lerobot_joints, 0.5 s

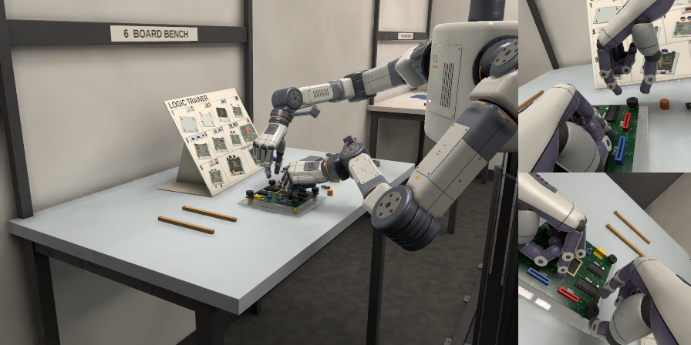R joints 48 65 -59 109 85 -52 -22, 497 -244 64, 1 0 -100, 56 83 0, 16, tips 15 25 124, 15 69 126, 6 43 74, -10 40 66, -21 39 60. L joints 38 8 -84 104 -20 -67 98, 451 -179 31, 31 -51 -80, -92 5 -39, 0, tips 21 -44 81, 17 -49 125, 6 -44 74, -10 -40 66, -22 -39 59. Torso joints 675. Base. Camera 573 1092 433, -3 -96 -27, -100 3 0
{"right_j1.pos": 48.0, "right_j2.pos": 65.4, "right_j3.pos": -59.2, "right_j4.pos": 108.8, "right_j5.pos": 84.5, "right_j6.pos": -52.2, "right_j7.pos": -21.7, "right_grip.pos": 17, "right_thumb_x.pos": 15.2, "right_thumb_y.pos": 24.8, "right_thumb_z.pos": 124.4, "right_index_x.pos": 15.4, "right_index_y.pos": 69.1, "right_index_z.pos": 125.6, "right_middle_x.pos": 6.1, "right_middle_y.pos": 43.3, "right_middle_z.pos": 73.8, "right_ring_x.pos": -10.0, "right_ring_y.pos": 39.9, "right_ring_z.pos": 65.9, "right_little_x.pos": -21.0, "right_little_y.pos": 38.7, "right_little_z.pos": 59.9, "left_j1.pos": 37.9, "left_j2.pos": 8.5, "left_j3.pos": -83.8, "left_j4.pos": 103.9, "left_j5.pos": -20.5, "left_j6.pos": -66.9, "left_j7.pos": 98.5, "left_grip.pos": 0, "left_thumb_x.pos": 21.1, "left_thumb_y.pos": -44.3, "left_thumb_z.pos": 80.6, "left_index_x.pos": 17.3, "left_index_y.pos": -49.2, "left_index_z.pos": 124.9, "left_middle_x.pos": 5.9, "left_middle_y.pos": -43.8, "left_middle_z.pos": 74.4, "left_ring_x.pos": -10.4, "left_ring_y.pos": -40.1, "left_ring_z.pos": 66.5, "left_little_x.pos": -22.3, "left_little_y.pos": -39.0, "left_little_z.pos": 59.3, "t1.pos": 675.0, "forward.pos": 0.0, "left.pos": 0.0, "turn_left.pos": 0.0}

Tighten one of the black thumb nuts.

{"right_j1.pos": 46.5, "right_j2.pos": 64.4, "right_j3.pos": -59.6, "right_j4.pos": 106.4, "right_j5.pos": 85.2, "right_j6.pos": -50.8, "right_j7.pos": -24.0, "right_grip.pos": 16, "right_thumb_x.pos": 15.2, "right_thumb_y.pos": 25.8, "right_thumb_z.pos": 124.4, "right_index_x.pos": 15.4, "right_index_y.pos": 68.1, "right_index_z.pos": 125.6, "right_middle_x.pos": 5.8, "right_middle_y.pos": 43.4, "right_middle_z.pos": 73.6, "right_ring_x.pos": -10.1, "right_ring_y.pos": 40.4, "right_ring_z.pos": 65.6, "right_little_x.pos": -20.8, "right_little_y.pos": 38.6, "right_little_z.pos": 59.9, "left_j1.pos": 37.7, "left_j2.pos": 8.1, "left_j3.pos": -84.1, "left_j4.pos": 101.9, "left_j5.pos": -19.7, "left_j6.pos": -66.2, "left_j7.pos": 98.5, "left_grip.pos": 0, "left_thumb_x.pos": 21.1, "left_thumb_y.pos": -44.3, "left_thumb_z.pos": 80.5, "left_index_x.pos": 17.1, "left_index_y.pos": -48.1, "left_index_z.pos": 124.9, "left_middle_x.pos": 5.9, "left_middle_y.pos": -43.9, "left_middle_z.pos": 74.5, "left_ring_x.pos": -10.4, "left_ring_y.pos": -40.1, "left_ring_z.pos": 66.4, "left_little_x.pos": -22.3, "left_little_y.pos": -39.0, "left_little_z.pos": 59.2, "t1.pos": 673.7, "forward.pos": -0.1, "left.pos": 0.0, "turn_left.pos": 0.0}
